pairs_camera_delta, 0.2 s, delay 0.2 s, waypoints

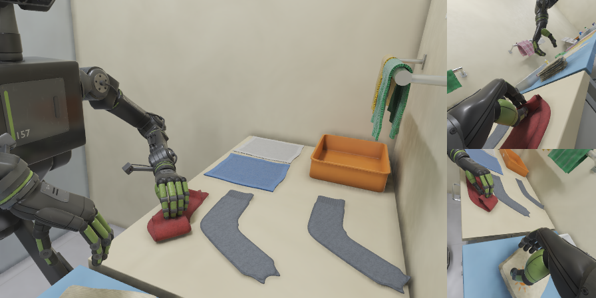R -241 170 519, -4 94 34, 93 -9 36, 48, tips 15 15 124, 21 78 126, 4 78 125, -13 79 121, -27 81 109. L -140 166 812, 19 90 -39, -26 43 87, 0, tips 16 -42 123, 21 -58 125, 4 -56 125, -13 -51 122, -28 -53 109. Base. Camera 1293, 5 -94 -34

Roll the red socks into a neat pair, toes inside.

R: position x=+0 y=+0 z=+0 rotation rx=+0.1 ry=+0.0 rz=+0.0 grip=+1 thumb thumb_x=+0 thumb_y=+0 thumb_z=+0 index index_x=+0 index_y=+1 index_z=+0 middle middle_x=+0 middle_y=+0 middle_z=+0 ring ring_x=+0 ring_y=+0 ring_z=+0 little little_x=+0 little_y=+0 little_z=+0 | L: position x=+0 y=+5 z=+1 rotation rx=-0.1 ry=-0.1 rz=-0.1 grip=-1 thumb thumb_x=+1 thumb_y=-11 thumb_z=-4 index index_x=+0 index_y=+9 index_z=-3 middle middle_x=+0 middle_y=+2 middle_z=-2 ring ring_x=+0 ring_y=-1 ring_z=+0 little little_x=+0 little_y=-1 little_z=+0 | base forward=+0 left=+1 turn_left=+0.0
